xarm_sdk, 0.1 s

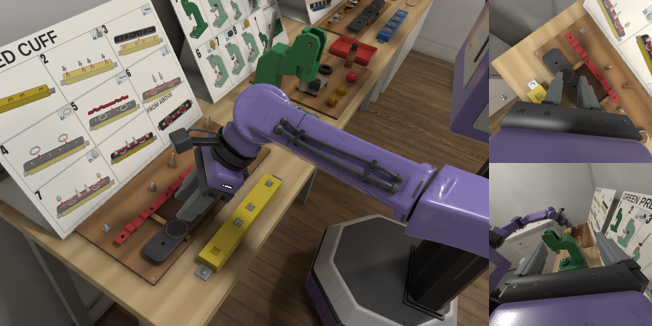R 563 -83 276, 2 100 -7, 98 -3 -22, 94. L 506 528 78, 41 30 -86, 59 -81 -1, 30. Camera 303 858 574, 23 -67 -71, -91 -41 10
right.set_servo_cartesian([563.5, -83.3, 275.5, -108.2, -76.9, 16.6])
right.set_gripper_position(850)
left.set_servo_cartesian([506.5, 527.5, 78.0, -179.7, -30.5, 35.7])
left.set_gripper_position(276)

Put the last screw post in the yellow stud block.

right.set_servo_cartesian([562.9, -83.7, 275.9, -108.1, -76.9, 16.6])
left.set_servo_cartesian([561.3, 558.5, 78.7, -179.8, -31.0, 37.8])
